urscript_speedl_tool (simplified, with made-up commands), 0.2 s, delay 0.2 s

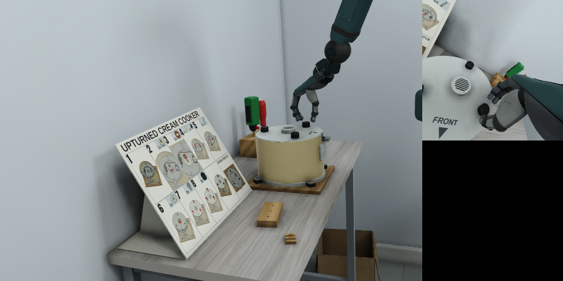R 277 311 1398, 0 100 -1, -66 0 75, 36, tips 15 21 124, 24 73 125, 7 72 125. Base. Camera 499, -2 25 97, 100 10 0

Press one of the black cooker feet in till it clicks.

speedl(in_tool([-0.001, 0.000, -0.004, 0.00, 0.00, 0.00]), a=5)
rq_move(159)
set_thumb([0.000, 0.000, 0.000])
set_index([0.000, 0.000, 0.000])
set_middle([0.000, 0.000, 0.000])
set_base([0.000, 0.000, 0.00])
